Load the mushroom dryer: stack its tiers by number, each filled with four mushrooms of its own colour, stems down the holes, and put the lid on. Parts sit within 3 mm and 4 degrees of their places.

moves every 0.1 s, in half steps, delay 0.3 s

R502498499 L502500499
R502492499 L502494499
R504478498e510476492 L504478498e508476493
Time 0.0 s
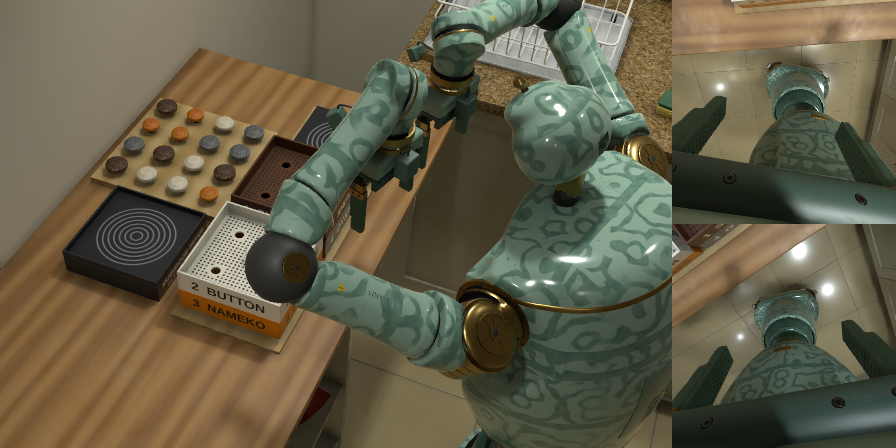C545 R556763563500600500563500578110e604723616 L528753516500600501563500578110e493726460

R504460498501500502500e514456488 L504460498501500502500e514456488
R504448495e517444486 L505448497e517444486
R504448498e515446485 L503446496e517446489
R498454501e512452489 L498454501e513452491
R496464505e509456491 L496464502e510456492
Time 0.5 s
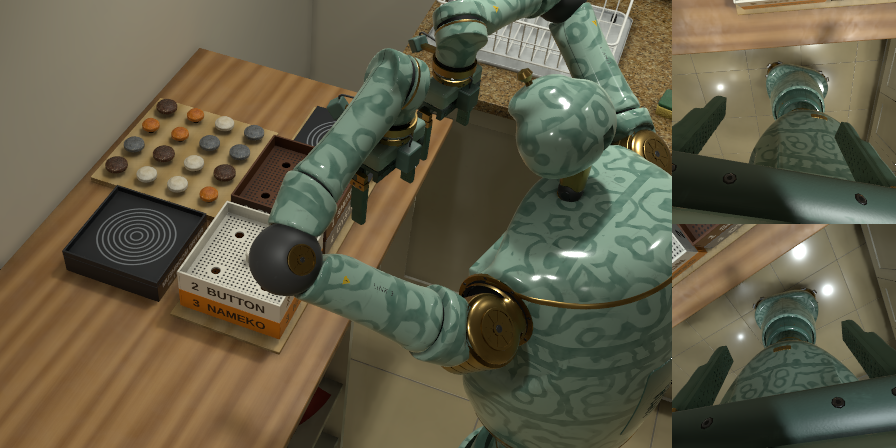C545 R556757563500600500563500578110e605718614 L529748516499600501563500578110e495722459

R497480504e505468497 L498478501499500498500e504468495
R500494500499500498500 L500492500e501488497
R500500500
R498500501500500500500
hold
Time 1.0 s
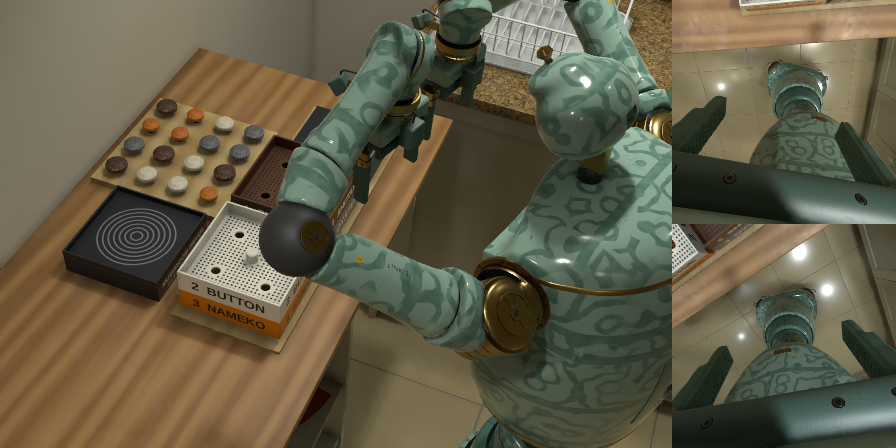C545 R556747563500600500563500578110e608706612 L529738516500600500563500578110e498710457

hold
L502498499 B500500502
B500499506
B499498513
B499496520
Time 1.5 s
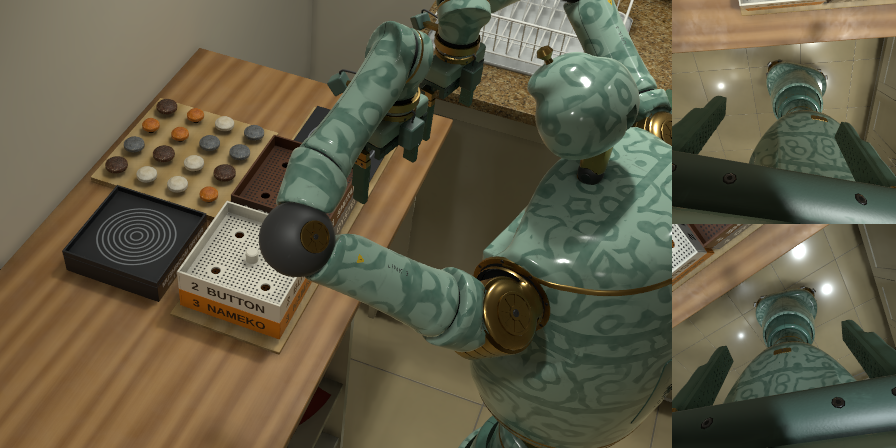C545 R556748563500600500563500578110e608706612 L529738516500600501563500578110e498710457

B499495527
B499494534
B499493540
B498492546
B498491552
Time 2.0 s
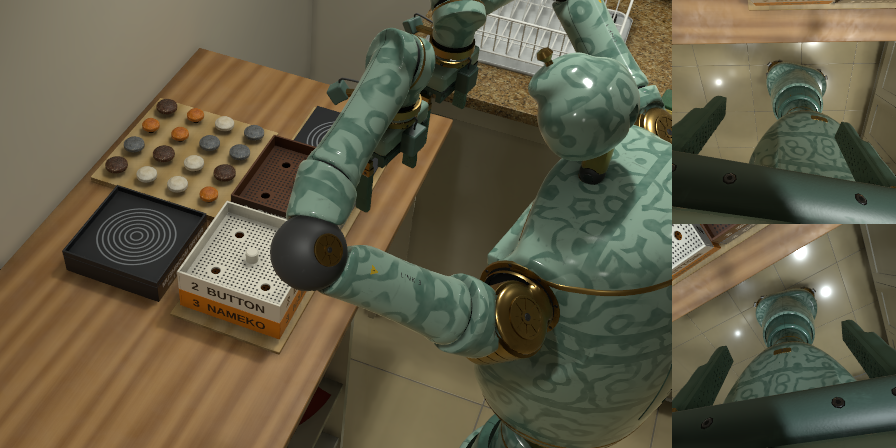C545 R553748560500600500557500582110e603706612 L529738512500600501558500582110e502710451

B498490558
B498488564
B498488567
B498487571
B498486576
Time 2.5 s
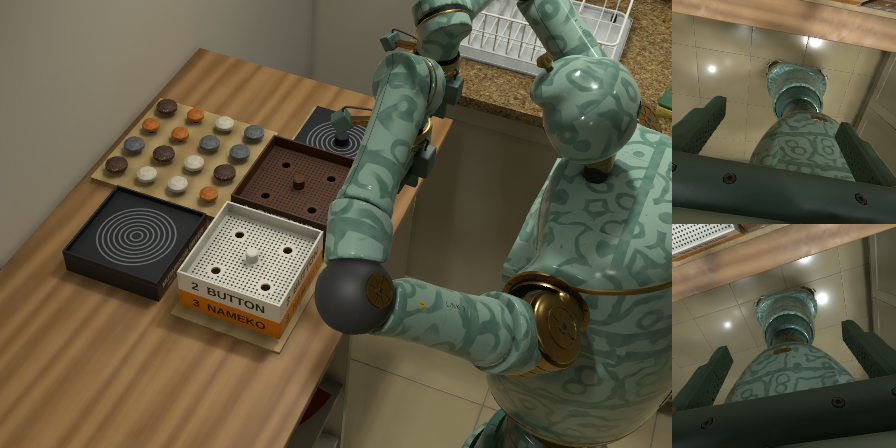C545 R546748551500600500541500591110e587706611 L532738499500600501541499591110e515710435

B498486579
B498485583
B497485584
B497485586
B498485587
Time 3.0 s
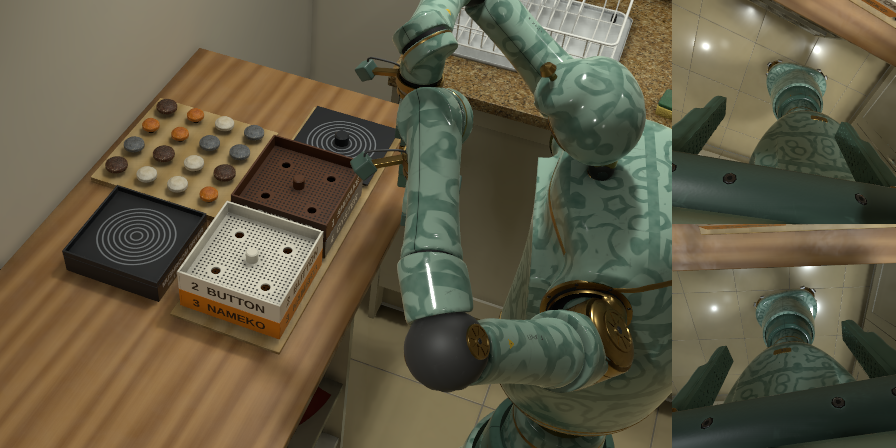C545 R540748536500600500515500599110e563706605 L540738482500600501515500599110e540710417

B498484588
B498484588
L501500502 B497484588
B497485586
B498485584
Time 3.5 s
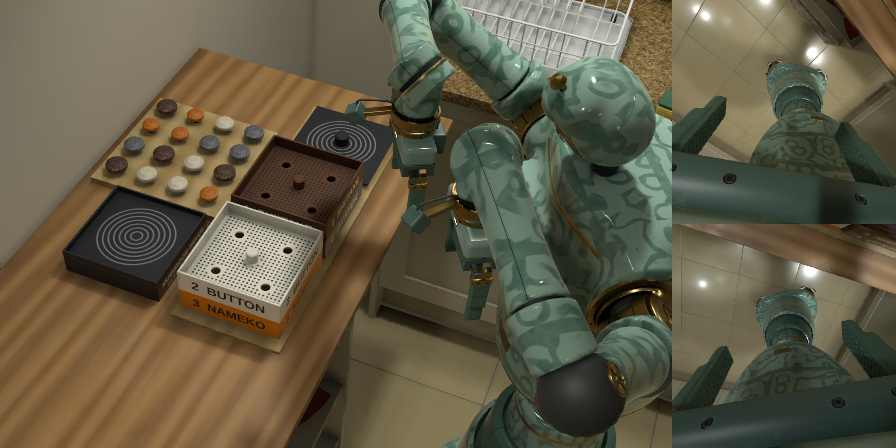C545 R538748517500600500483500599110e539706590 L555738465500600501484499599110e575710404

B498485582
B498486579
B498486576
B498487572
B498488568
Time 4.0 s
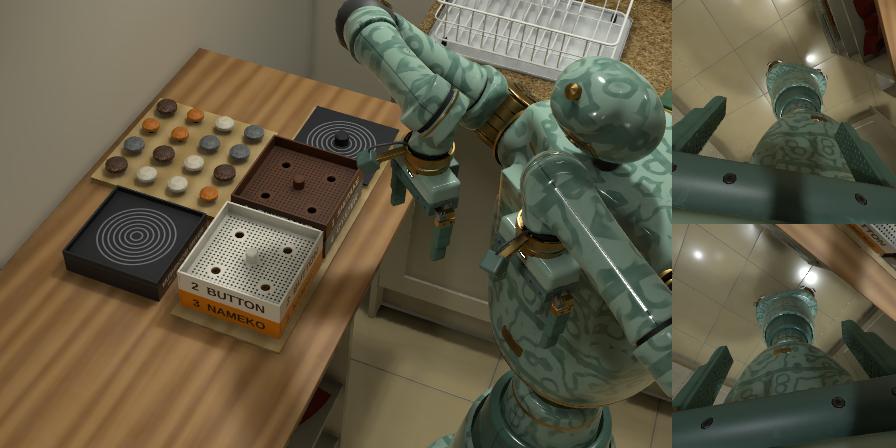C545 R542748499500600500454500589110e520706569 L573739455500600500455499589110e612710402

B498489563
B498490557
B498491552
B498492546
B498493541
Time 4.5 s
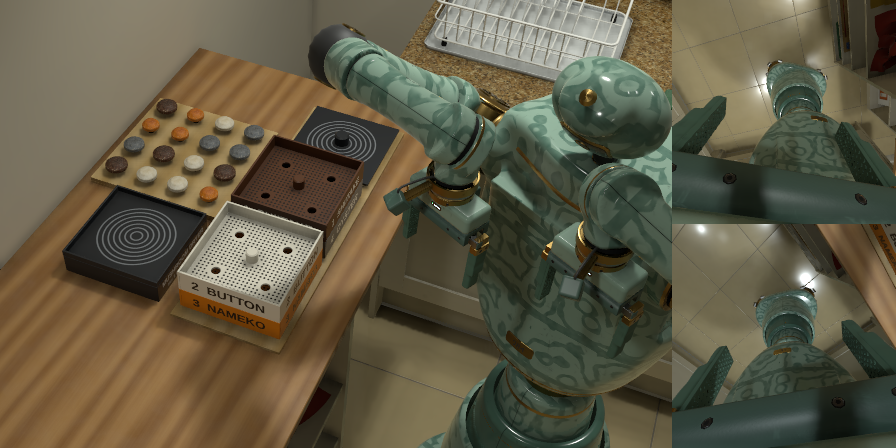C545 R549748485500600500433500575110e510706547 L591739451499600500434499575110e642710410

B499494534
B499495528
B499496520
B500497513
B500499506
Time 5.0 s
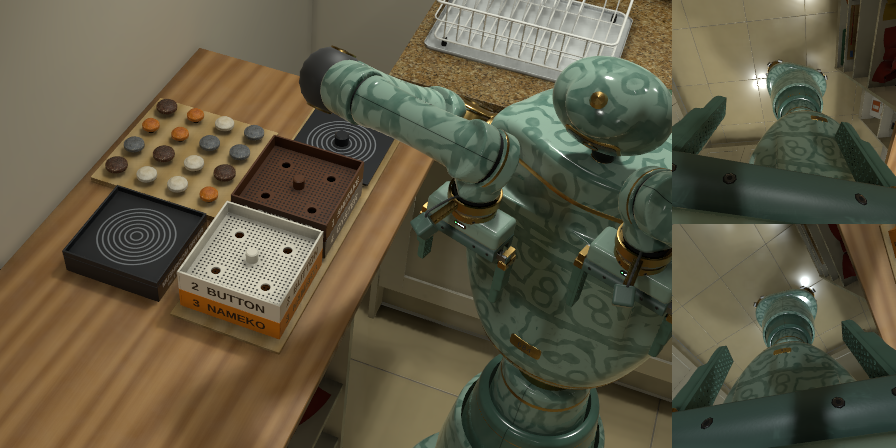C545 R555748479500600500423500564110e507706532 L601738450499600500423499564110e659710418

hold
hold
hold
hold
hold
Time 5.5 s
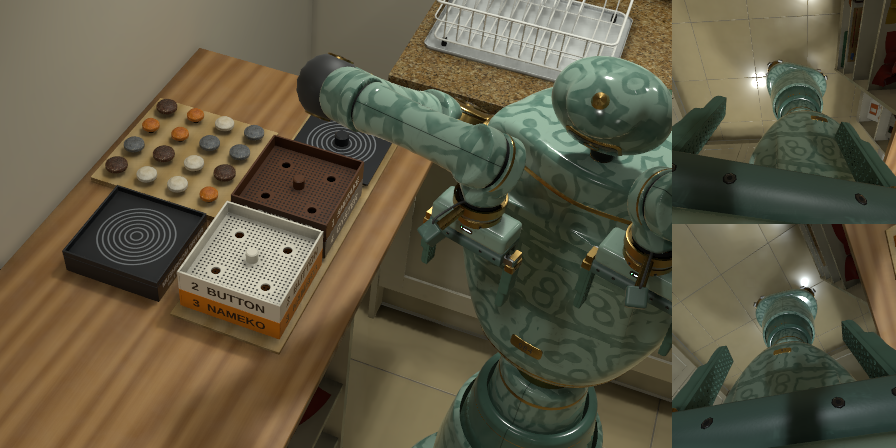C545 R556748477500600500421500561110e507706528 L604739450499600500421500562110e664710421

hold
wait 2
R497500499500502500500
R496500497499506498500
R493500495498512496500
R489498492498516496500
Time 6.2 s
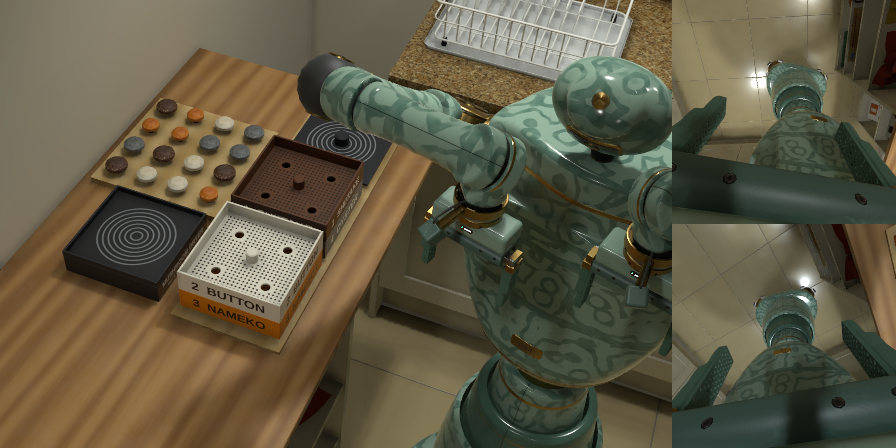C545 R556748477500600500421500561110e507706528 L604738451499600500421500562110e664710421

R484498491498520496500
R480500488495524496500
R479502486495528496500
R474502487496532493500
R469502485498536492500
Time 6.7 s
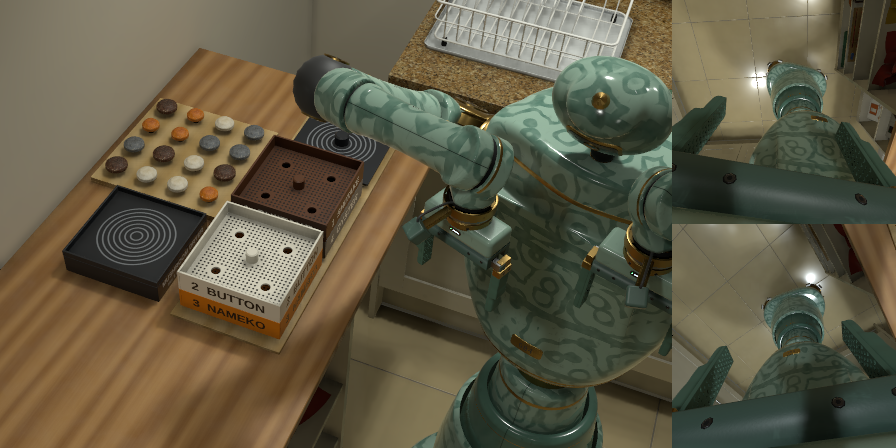C545 R553748475503600499430503571110e505707529 L604738451499600500421500562110e664710421

R465502483497540490500
R460504481497544490500
R455506481497548490500
R451506481496552489500
R448510480497554486500
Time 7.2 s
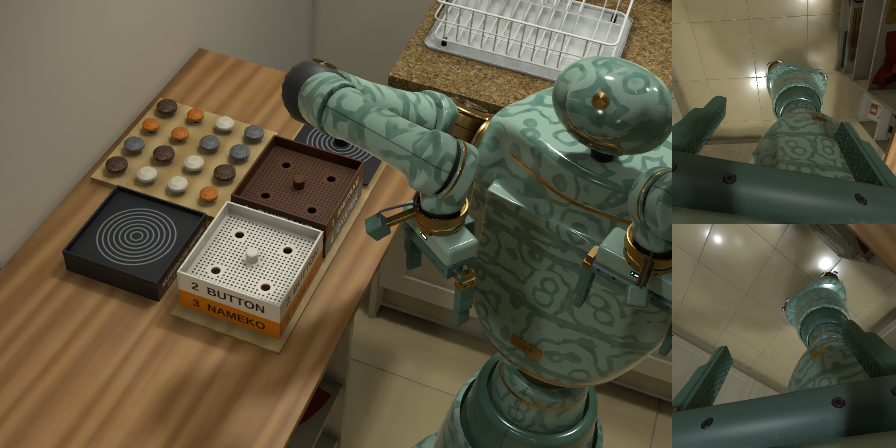C545 R546748471509599494457510590110e501711532 L604738451499600500421499562110e664710421

R446514477496556484500
R449520473496556480500e478528521
R471524468492544473500e479528520
R508522464487520468500e483528511
R546512463481494469500e489524501
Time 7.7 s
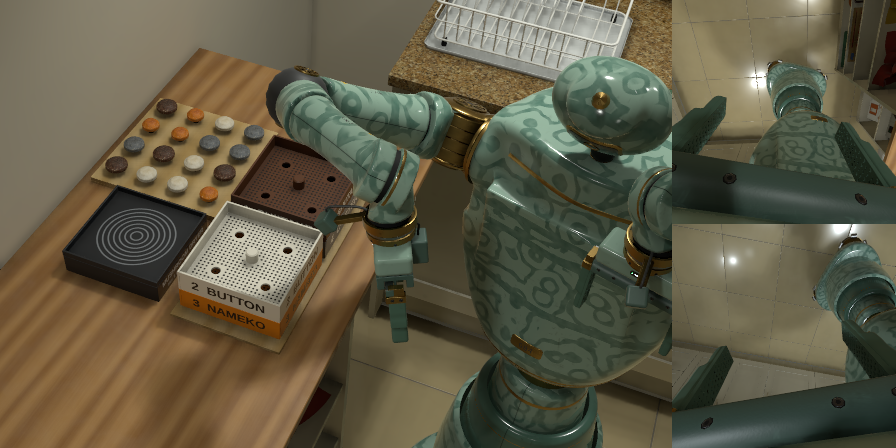C545 R532751465517597485505514599110e495718536 L604738451499600500421499562110e664710421

R575502466475476471500e495518491
R595494469470468471500e498516488
R604486473468466467500e500514484
R606476476466468464500e499514487
R604468477465472462500e502512483
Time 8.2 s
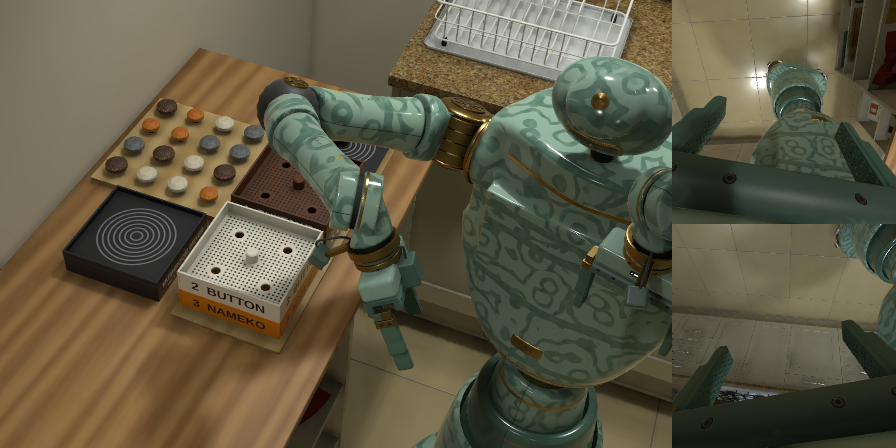C545 R540755455542586472515525596110e492724537 L604738451499600500421500562110e664710421

R602460478464478460500e500516484
R598456478465486457500e500518484
R586448478467492456500e502516483
R576446477467498456500e500520484
R563444474470506457500e501524481
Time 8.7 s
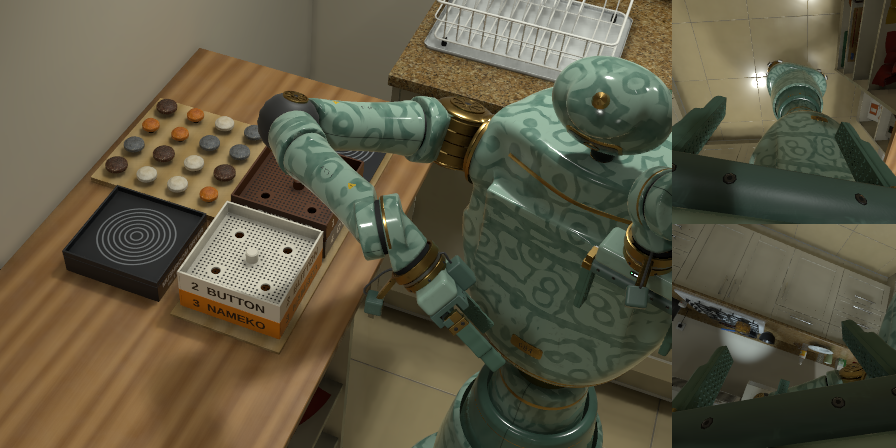C545 R567748449574557464505549587110e492727533 L604738451499600500421500562110e664710421

R550448470474514457500e499524482
R535454467480522459500e503522480
R520466462484530463500e505522479
R506482458492536468500e505522479
R494500455498540476500e506522481
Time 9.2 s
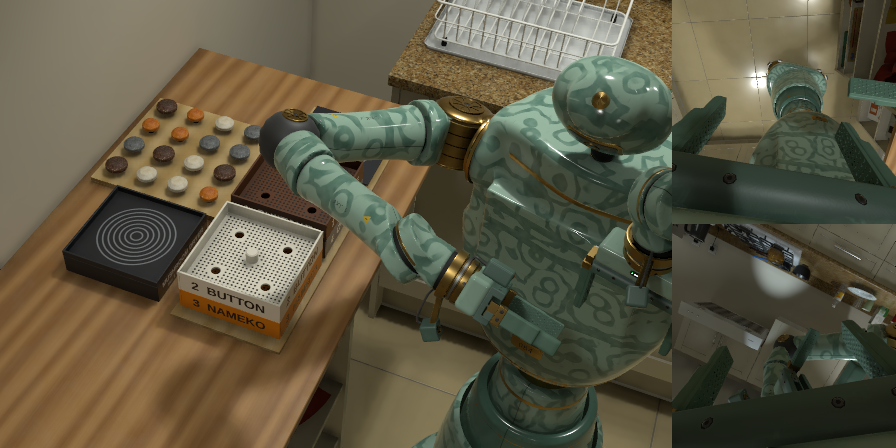C545 R583734442585515450532562572110e493732528 L604738451500600500421500562110e664710421

R483520457506542481500e504524482
R474544462513546491500e506524481
R469564469520548498500e506526481
R468584479528546510500e507522480
R467600493533542518500e507520483
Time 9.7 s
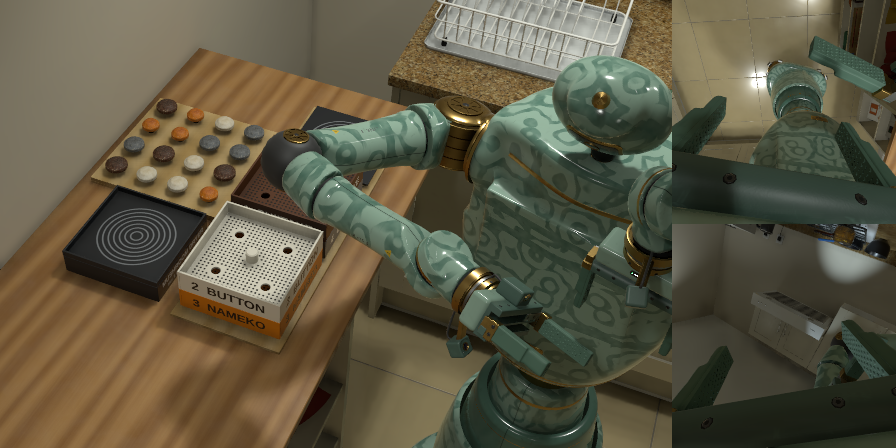C545 R582734430564496423567552553110e494737523 L604738451499600500421500562110e664710421

R464606506533540527500e511522478
R460580510525536537500e513526477
R453530498503538544500e518532470
R440450478474542544500e521540468
R421372468444554540500e529550461
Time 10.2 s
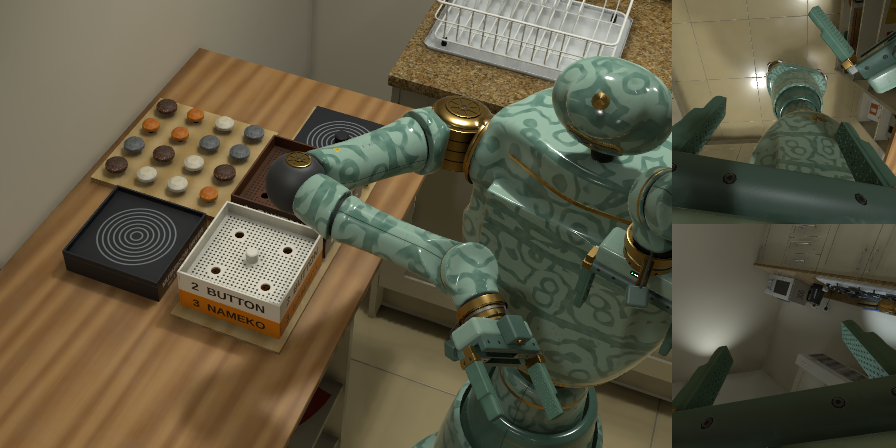C545 R573758427529524407577551537110e496744518 L604739451499600500421500562110e664710421

R396316484424568532500e533558461
R373298526417584523500e538564461
R353312578418596513500e542566464
R346348630423606501500e544568467
R353392677429616491500e547566470
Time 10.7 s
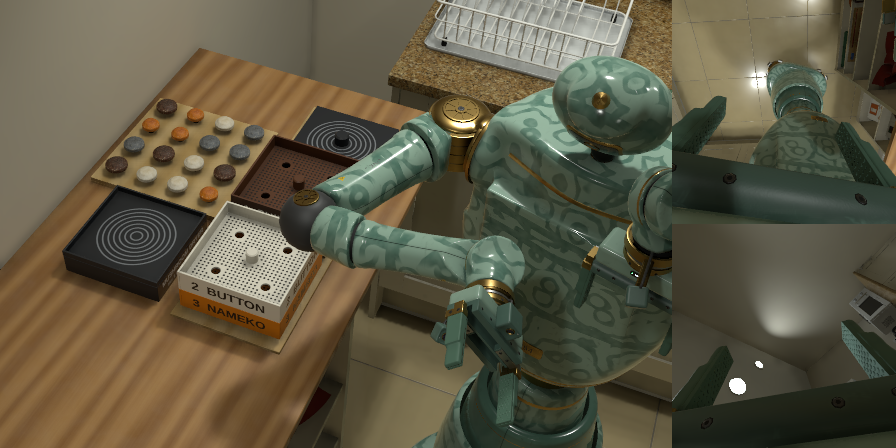C545 R552733423477489403560576477110e502755510 L604738451499600500421500562110e664710421

R382428717431620483500e555554467
R439448739431614478500e559530463
R501460739431600474500e565500453
R548472729427582471500e570470445
R572492714424568469500e571450447
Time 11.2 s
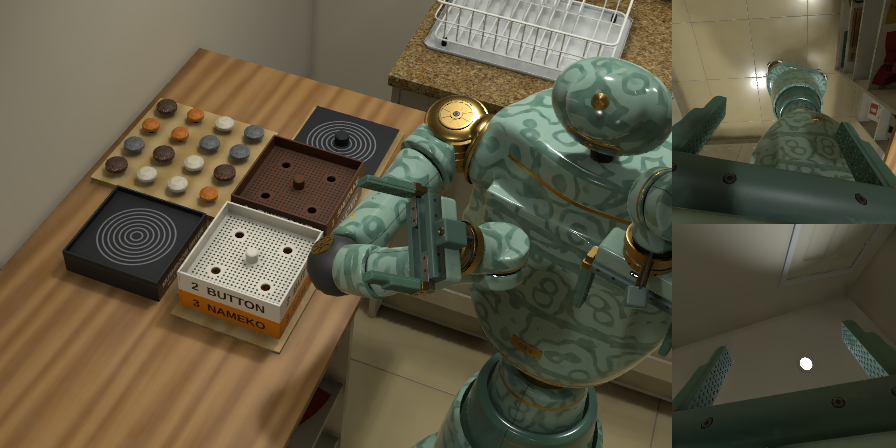C545 R516703464413454484498536407110e513771502 L603739450499600500421500562110e664710421

R567516701415558462500e565434455
R530530680406548465500e541426471
R481528649403540480500e504430491
R446522621409536495500e481436506
R435524611414538501500e471440514
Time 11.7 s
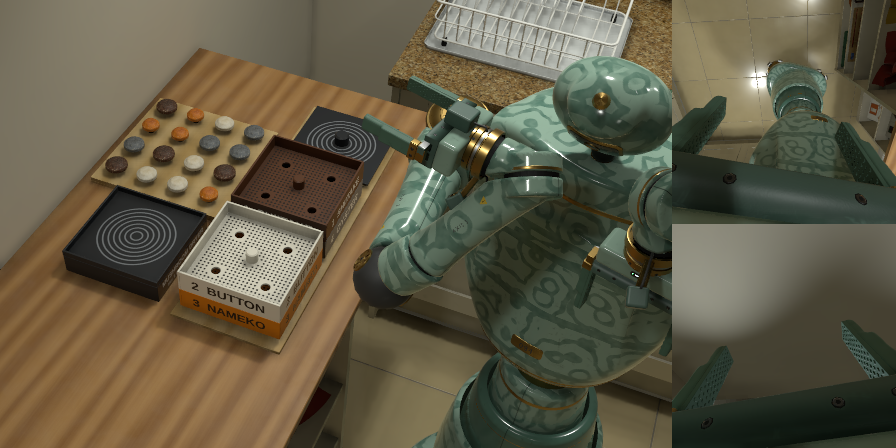C545 R527701519418500558443486419110e530763490 L604738450499600500421500562110e664710421

R443532604420540503500e470444516
R451542598423544501500e472442520
R457552592425546500500e474448519
R464560584431546499500e478448521
R471568575436548496500e479452523
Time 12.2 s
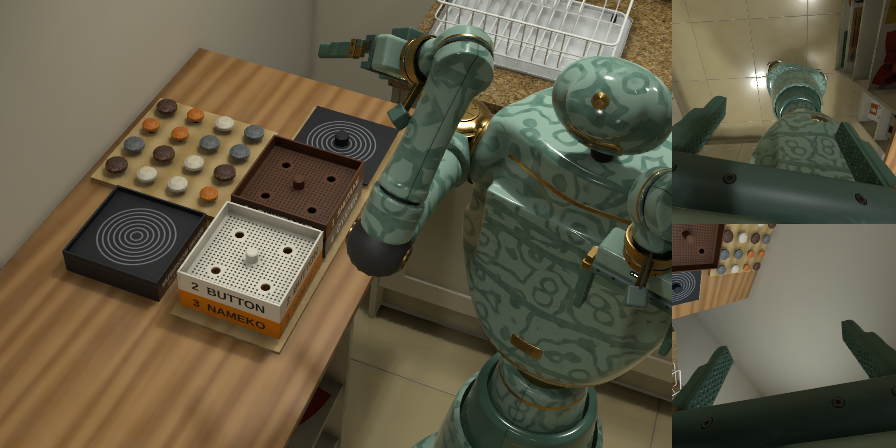C545 R513709548440553560422444472110e526747491 L604739451499600500421499562110e664710421

R477572565441548492500e478454526
R484576554444548490500e479458525
R490578544449546487500e484460525
R494580535452546483500e486462524
R498578526457544480500e485464527
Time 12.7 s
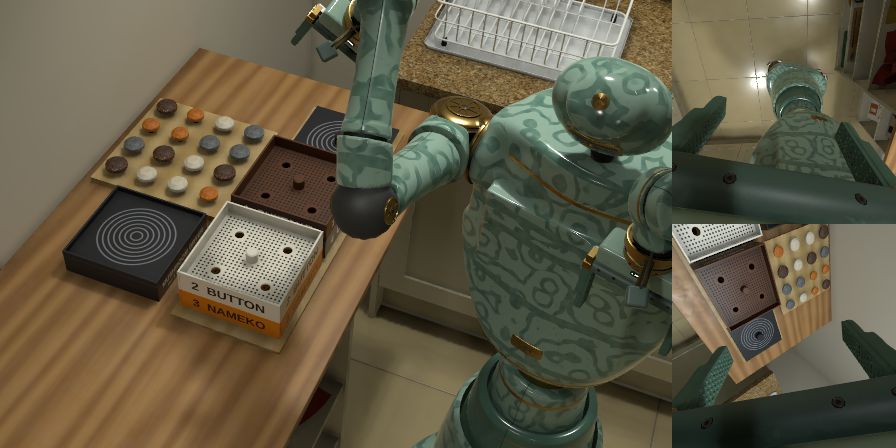C545 R505727567465586538421451538110e520734497 L604738451499600500421499562110e664710421

R502576517461542478500e489466522
R508572510464538476500e491468521
R512570500468536474500e492470523
R512564493472532474500e494472522
R513560491476530477500e496474518
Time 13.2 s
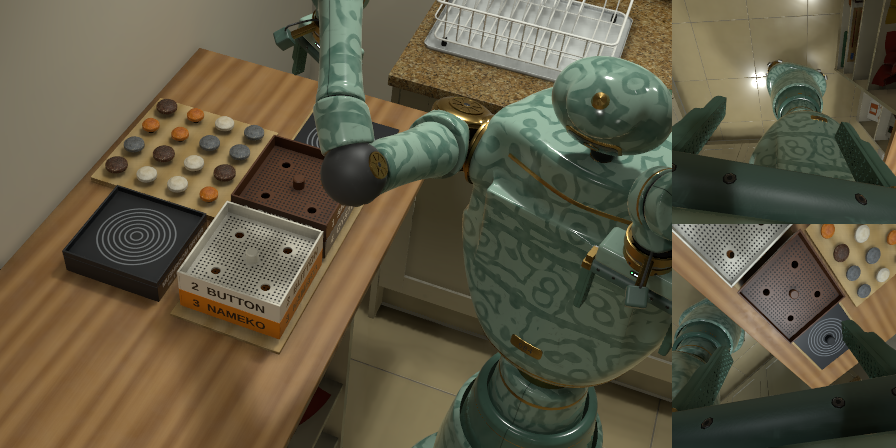C545 R504747574492599509440488579110e516724503 L604738451499600500421499562110e664710421

R514556492480534477500e496472523
R507550501488542482500e497468524
R498538513499546489500e502466524
R491526525507546496500e503468521
R490516531513544502500e505474518
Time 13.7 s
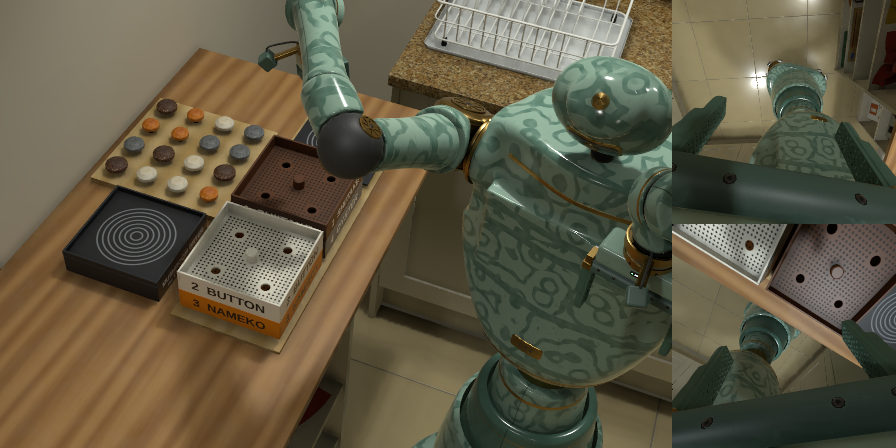C545 R507764572513598485468519593110e515717509 L604739451499600500421499562110e664710421

R488510532515540506500e507476517
R488508532515534506500e507480512
R489504534513532507500e503482514
R490502531512528505500e503484514
R492502527510526506500e504486511
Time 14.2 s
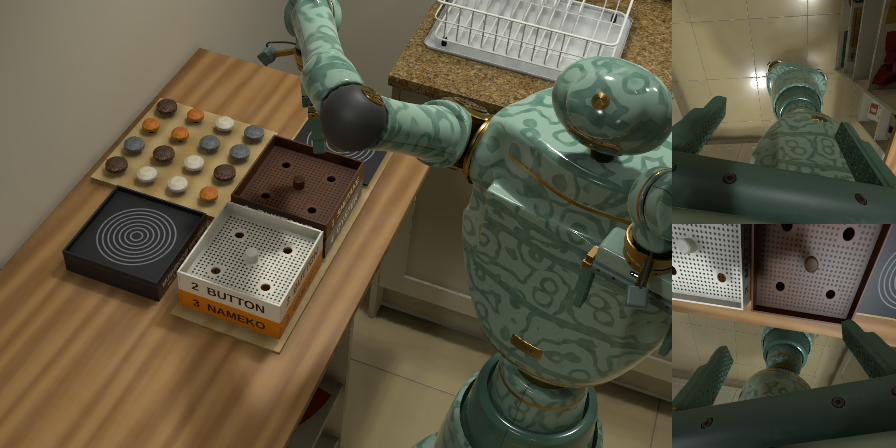C545 R505770578509599487507512599110e515709515 L604739451499600500421500562110e664710421

R493502524510522506500e505488509
R496502523509518504500e504490507
R496500518506516503500e503492505
R497500515506514503500e503494505
R498500513504510503500e502494504
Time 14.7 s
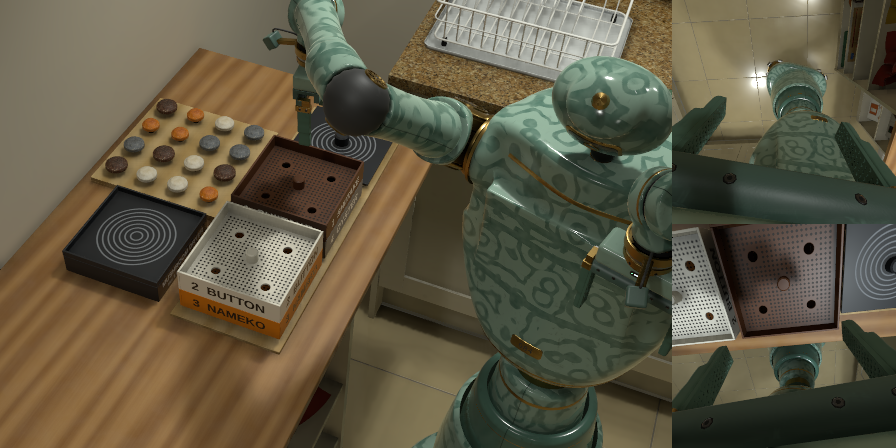C545 R502771586502600496529504595110e516705518 L604739451499600500421500562110e664710421

R499500507503506501500e502496504
R498500505
hold
R501500502501500502500
hold
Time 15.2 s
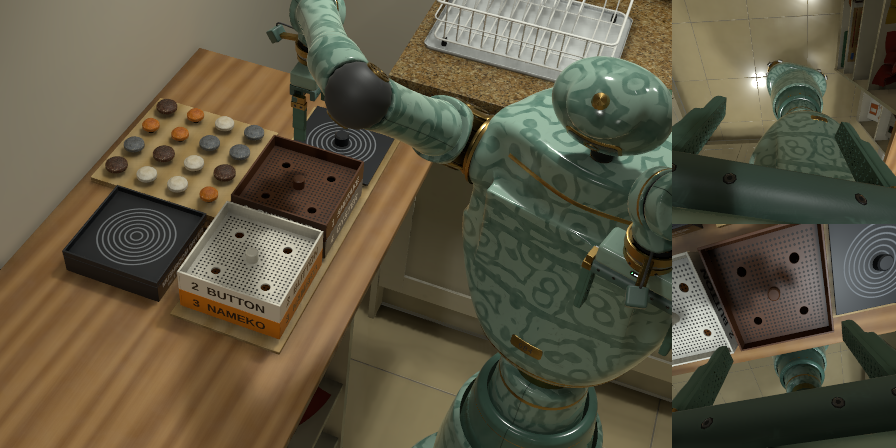C545 R502771589500600499539500592110e517703520 L604738451499600500421500562110e664710421

R502498499
R500502500500500500460
R497516499500500500460
R493534499499500498460
R489556497499498498476
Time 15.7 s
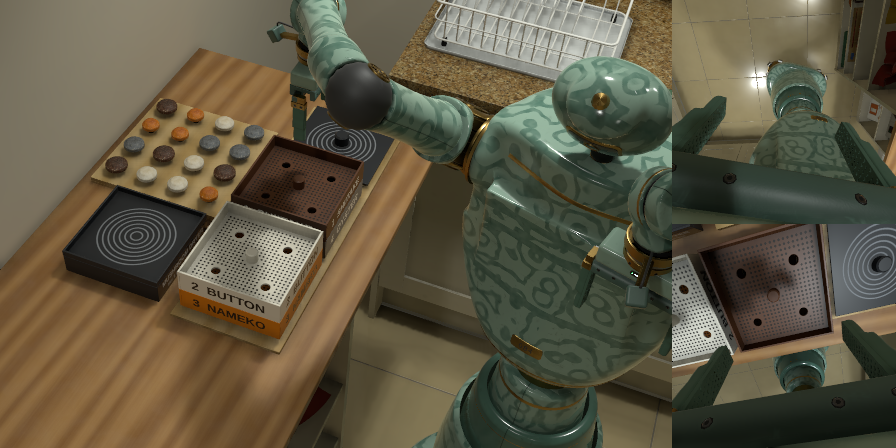C545 R502771589499600500539500592109e517703519 L604738451499600500421500562110e664710421

R486574496
R484582495499498503500
R485582497499498503500
R485578497
R487574498500498500500
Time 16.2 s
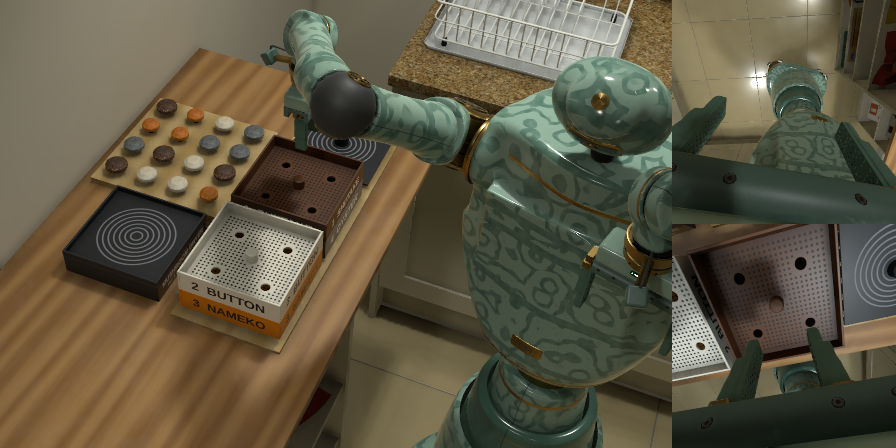C545 R499784588501600500538500593046e512708520 L604738451499600500421499562110e664710421

R492566498
R497558499
R500546500
R503536501
R502520499
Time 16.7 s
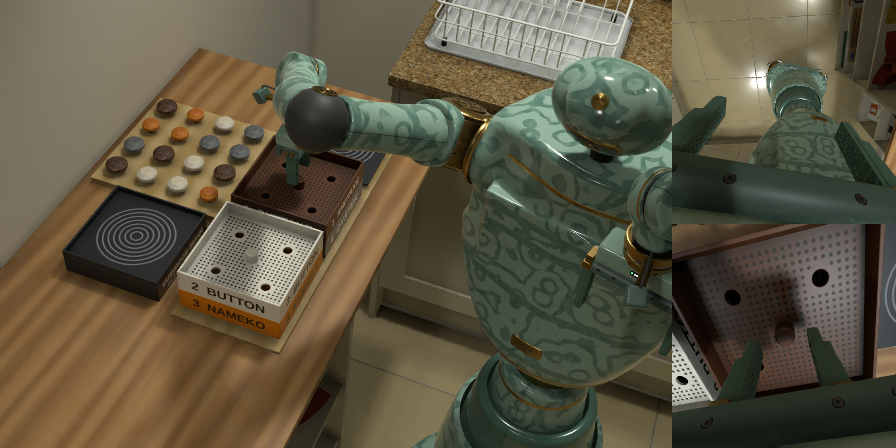C545 R496804587500600499537500593046e503717523 L604738451499600500421499562110e664710421

R500506500
hold
R501498502500500500468
hold
hold
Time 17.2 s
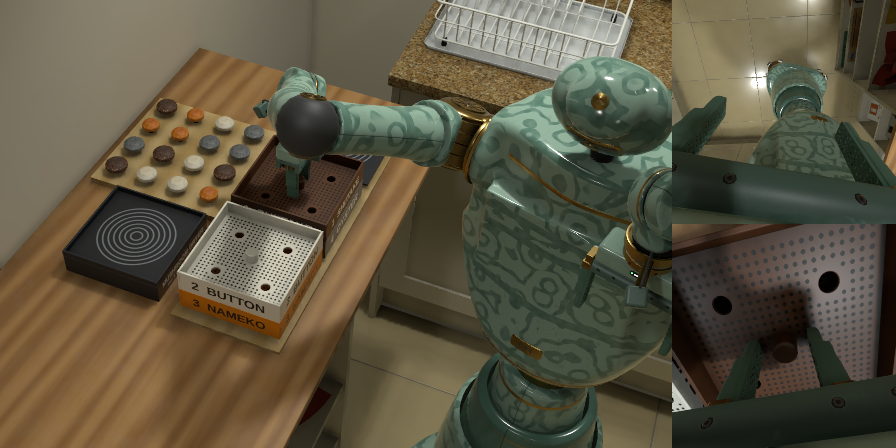C545 R496810587500600500537500593046e500721524 L604738451499600500421500562110e664710421

hold
R500496500
R500480500
R500458500
R497434499
R494422497
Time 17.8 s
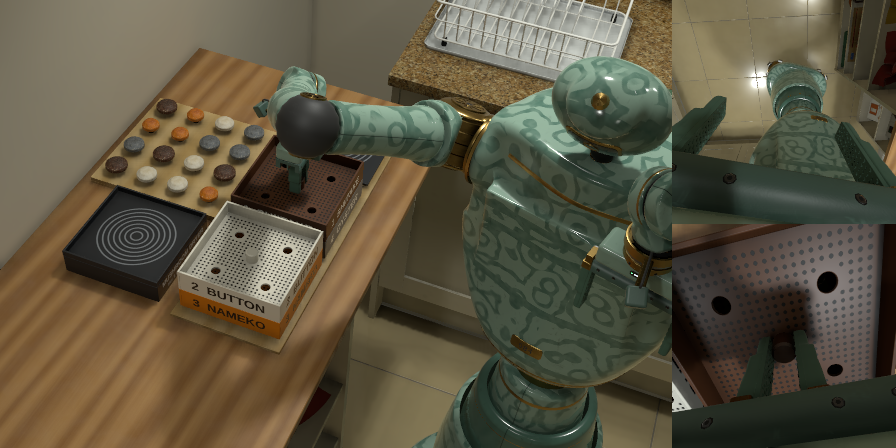C545 R496810587500600500537500593021e500721524 L604738451499600500421500562110e664710421

R480434493
R466456489
R440478478
R417492470500498500500
R403498464e496506500
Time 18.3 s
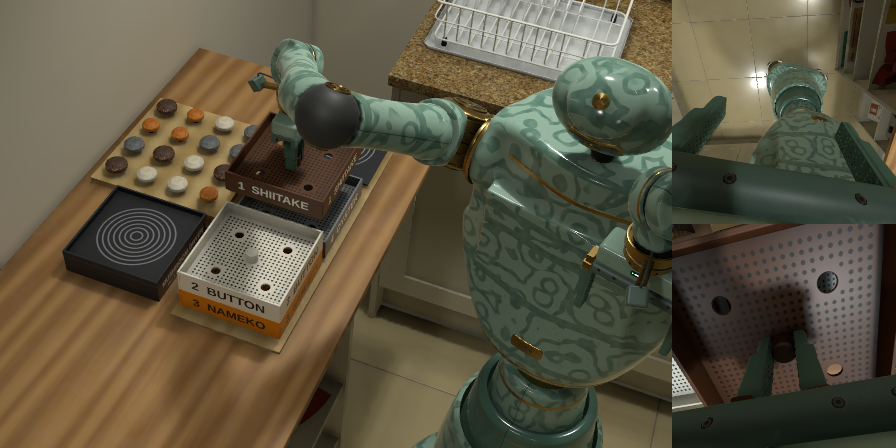C545 R493794586500600499537501593021e506713521 L604738451499600500421500562110e664710421

R395500462e490506508
R393498463
R392498461499498503500
R394498460
R394500460
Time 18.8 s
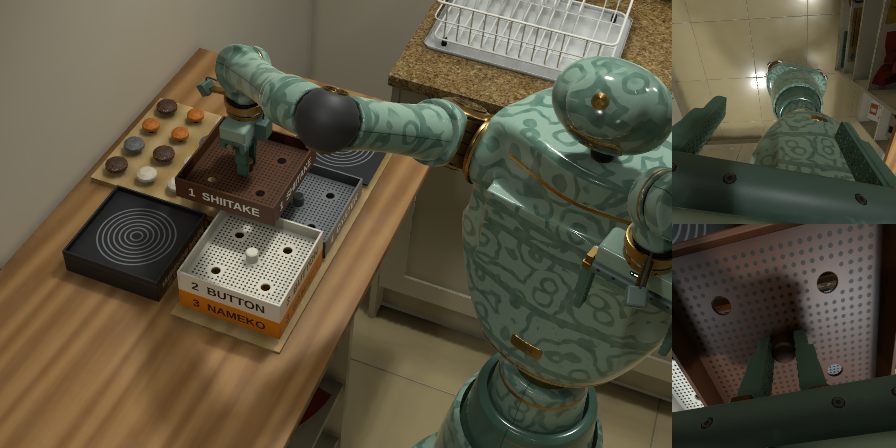C545 R470793578501600500536500593021e507714520 L604739451499600500421500562110e664710421

R395500462
R397502463
R408514466
R418530472499498503500
R430548477
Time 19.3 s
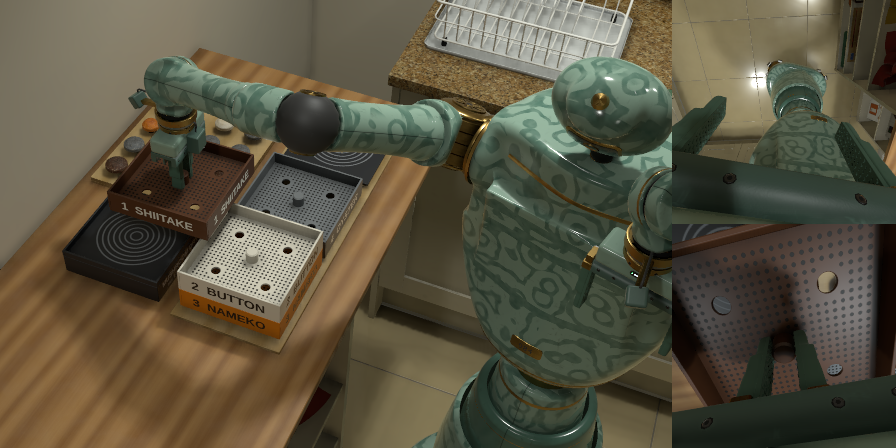C545 R443793567501600500535500594021e500720525 L604738451499600500421499562110e664710421

R443558479
R465554487e477542524
R484542495e487528514
R496522500e496514505
Re496506502
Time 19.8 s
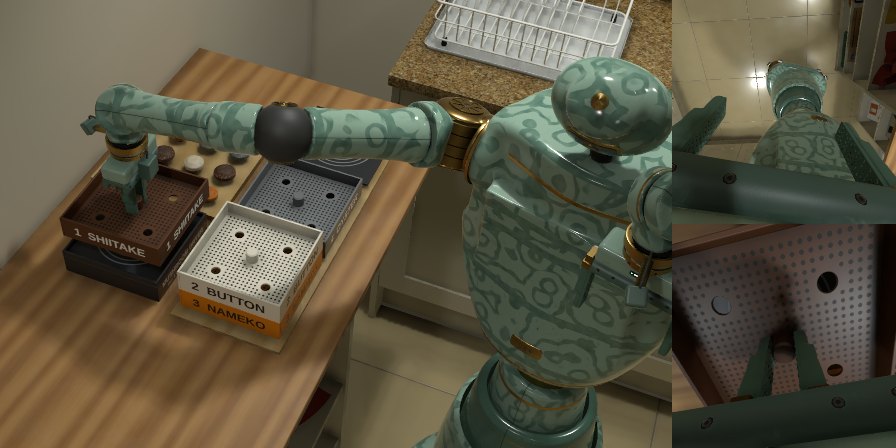C545 R424803561501600500535500594021e490732534 L603738451499600500421500562110e664710421

hold
hold
hold
R503498501
R504502503
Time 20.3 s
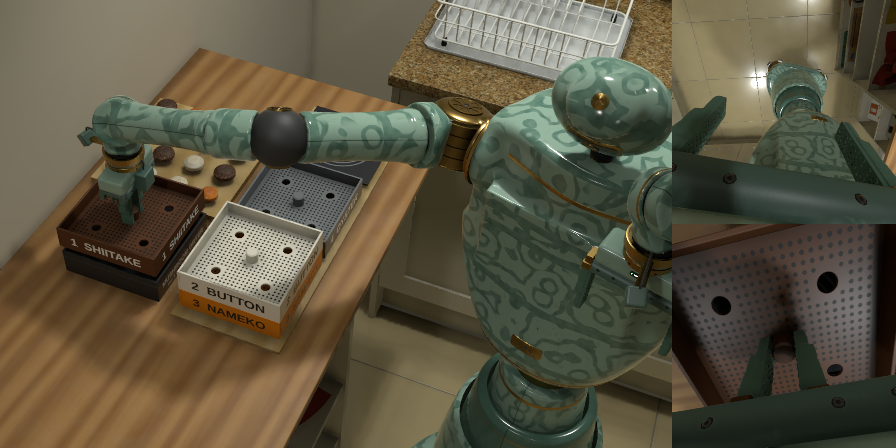C545 R423808560500600499535501594021e489736535 L603739451499600500421500562110e664710421

R502506504500502500500
R502508504
R502508504
R501508502
R502508499
R502508499
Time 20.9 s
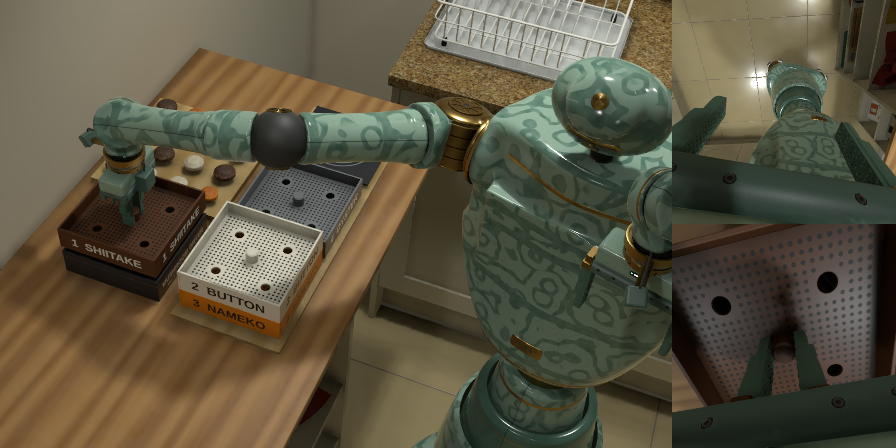C545 R423809561500600499535501594021e489737535 L603738451499600500421500562110e664710421

R500506500
R501504502
hold
hold
hold
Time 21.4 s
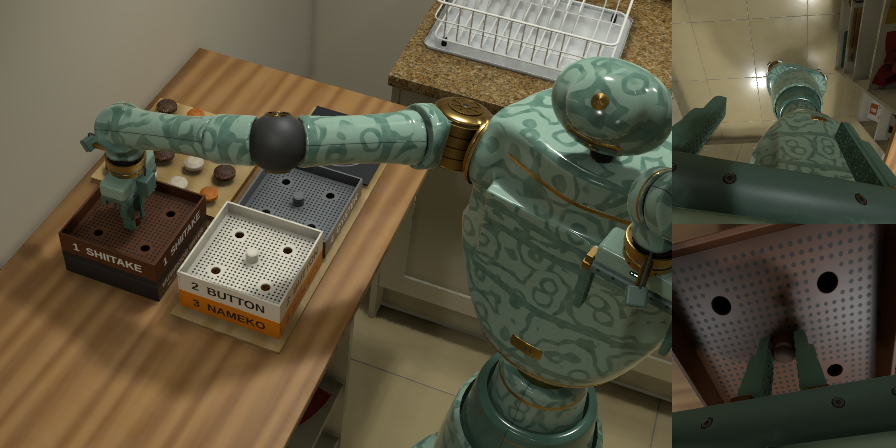C545 R423812561500600499536501593021e488739535 L603739451499600500421500562110e664710421

hold
hold
hold
R503496501
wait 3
R500500500
hold
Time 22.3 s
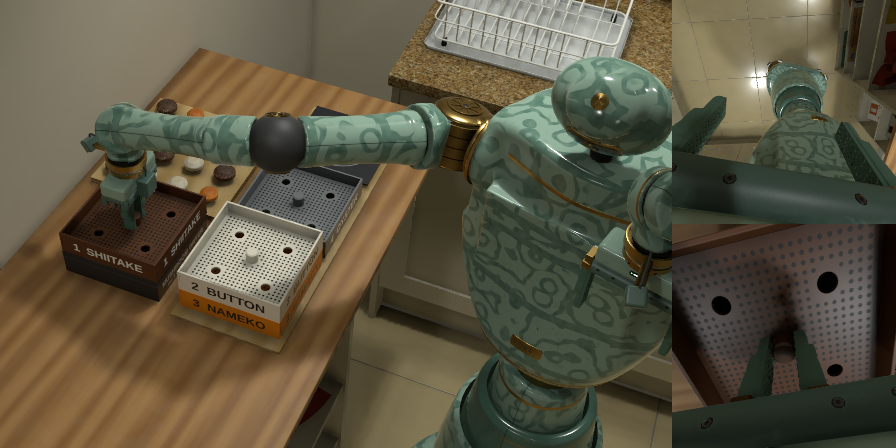C545 R424812561500600499536501593021e488738535 L603738451500600500421500562110e664710421

R500500500
R500500500500500500517
hold
hold
R500500500
R500496500
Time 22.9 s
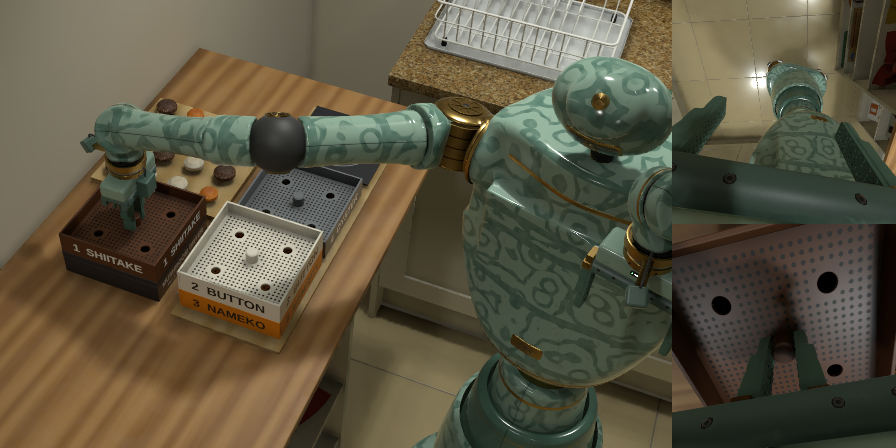C545 R423812561500600499535501593035e488739535 L604738451499600500421500562110e664710421

R501480502
R501462502
R502450504
R499450510501500502520
R490468531502496508500
R481486556503492514500e494492522
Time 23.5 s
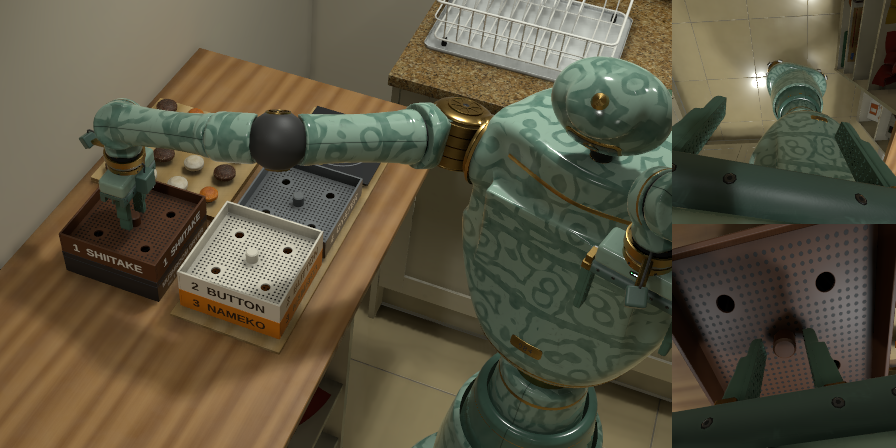C545 R423809561500600499535501594038e489737535 L603738451500600500421500562110e664710421

R470496583504490520500e490496535
R464496602507488526500
R464496609506486528500
R462498610506486528500
R463498603508486527500
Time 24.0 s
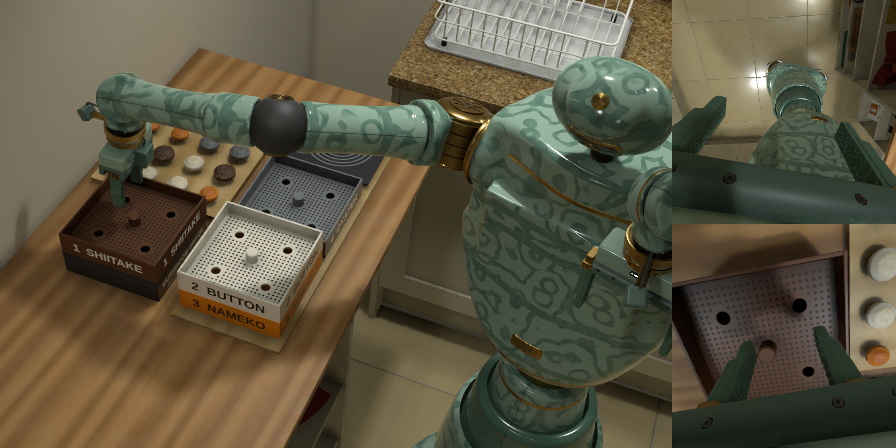C545 R419801572491600501531502595058e488733540 L604738450499600500421500562110e664710421

R466500596507488526500
R474504573506490519500
R482514551503494514500
R484534541502494512500
R485550543504494511500
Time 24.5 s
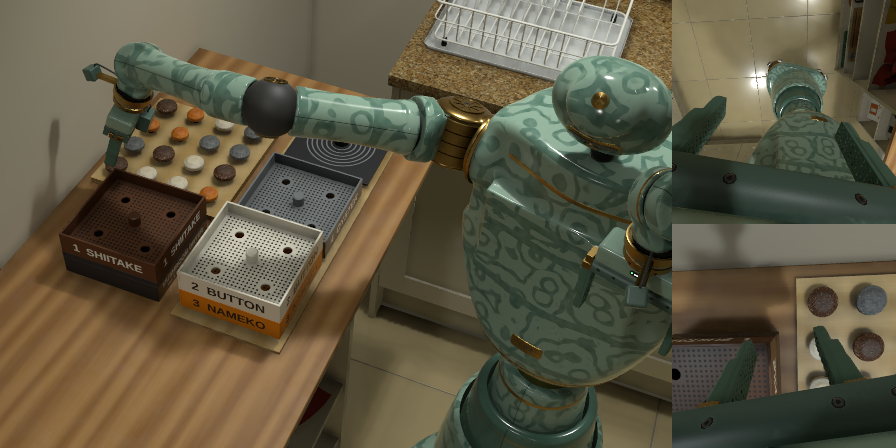C545 R410801598467594504519502598058e485736554 L604738451499600500421499562110e664710421

R487548539503494510500
R491536530502496508500e497522531
R495518516
R498506505
hold
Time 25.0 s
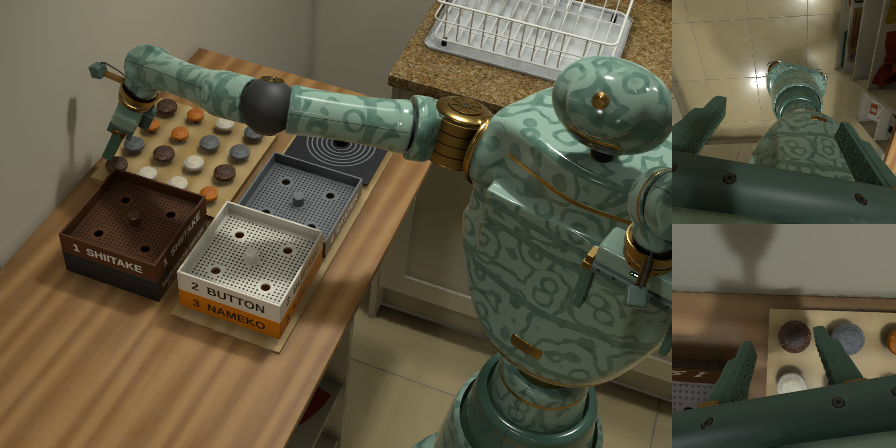C545 R405810610457590505513501599058e483743563 L603738451499600500421500562110e664710421

hold
R499510498499500503500
R497522495
R498534496
R499538498
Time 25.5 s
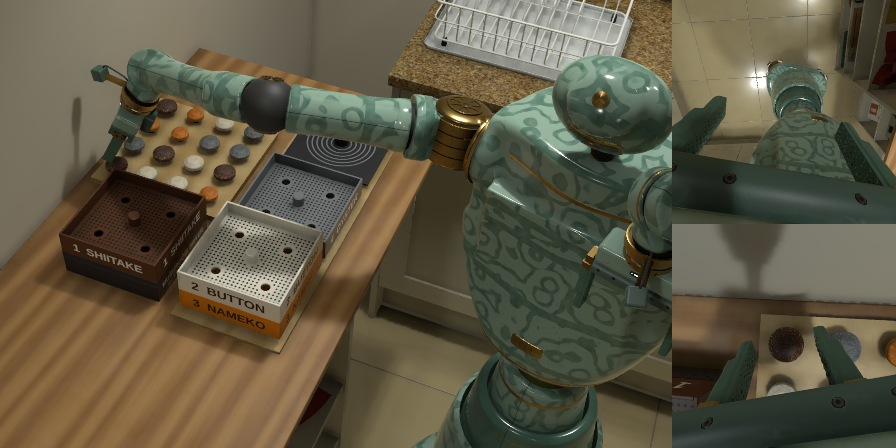C545 R404813613456589505512500599058e483745566 L604739451499600500421500562110e664710421

R500536500
R500528500
R501514502
R503504501
hold
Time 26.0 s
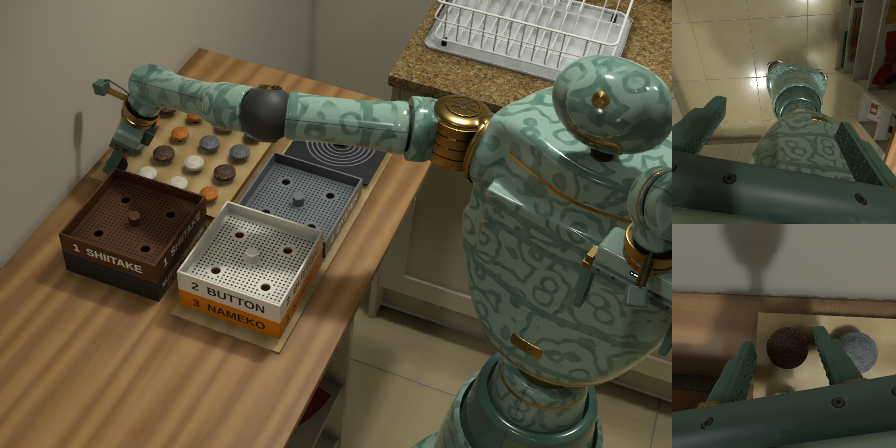C545 R404821612455589505512501599058e483750567 L603738451499600500421500562110e664710421

R500498500500500500481
hold
hold
hold
R501496502
